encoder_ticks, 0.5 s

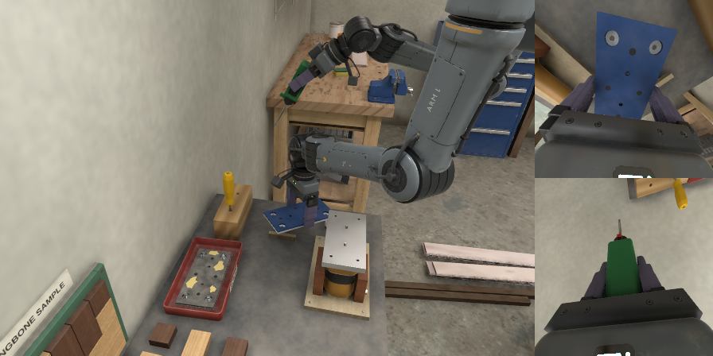R joints 11 12 -33 112 -15 -65 30, 532 -15 1214, 68 32 -66, -43 90 0, 46. L joints 2 3 -23 75 -5 -77 -87, 397 125 901, 0 4 -100, 91 -41 -2, 92. Torso joints 725. Base. Camera -82 817 1564, 55 -63 -55, -75 -66 0
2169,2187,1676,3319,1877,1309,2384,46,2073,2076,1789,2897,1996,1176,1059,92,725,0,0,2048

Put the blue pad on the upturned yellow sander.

2169,2187,1676,3320,1878,1308,2384,36,2020,2069,1921,3110,2030,1009,1127,83,725,0,0,2048
